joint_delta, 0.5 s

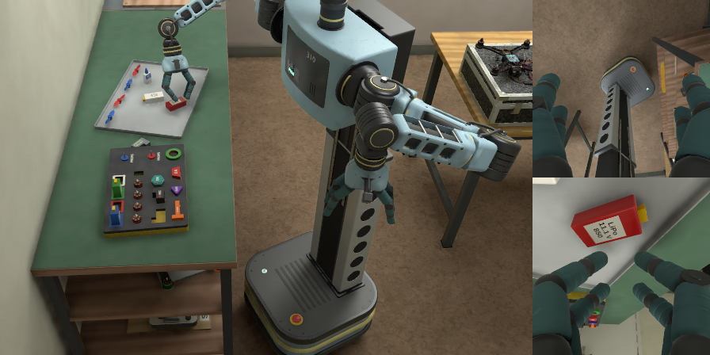R joints 95 107 -123 100 -67 64 -10, 295 -454 914, 7 45 -89, -99 15 0, 24, tips 19 -20 132, 19 20 131, -19 20 131, -19 -20 132. L joints 97 118 -68 135 -72 112 -17, 235 421 1174, 0 0 -100, 80 -60 0, 112, tips 19 66 131, 19 -66 131, -19 -66 131, -19 66 131. Torso joints 786. Base. Camera 821 1028 2046, -36 -62 -70, -88 48 3

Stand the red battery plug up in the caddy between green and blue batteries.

R500687464572586292692501t500500500i500500500m500500500r500500500
